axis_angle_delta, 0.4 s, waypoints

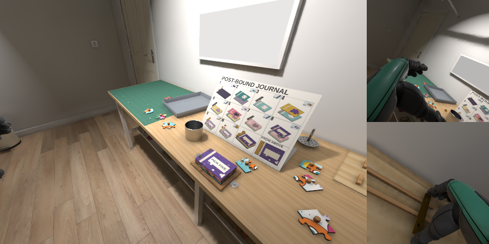R 452 -811 26, -1 2 -100, 65 -76 -3, 95, tips 15 -9 124, 21 100 126, 4 102 126, -13 103 122, -28 100 104. L 364 393 286, 69 -71 -14, -69 -60 -41, 96, tips 15 12 123, 21 -106 124, 4 -106 125, -13 -107 122, -28 -104 102. Base. Head 8 17. Camera 206 12 453, 85 13 -52, 13 -99 -3

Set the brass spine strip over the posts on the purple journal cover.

right position: 0.0 0.0 -0.2; gripper: 8.8; thumb: 0.0 0.6 0.0; index: 0.0 -0.1 -0.1; middle: 0.0 -0.5 -0.1; ring: 0.0 -0.5 0.0; little: 0.0 -0.5 0.2
left position: 0.0 0.0 0.0
base: 0.0 0.0 0.0
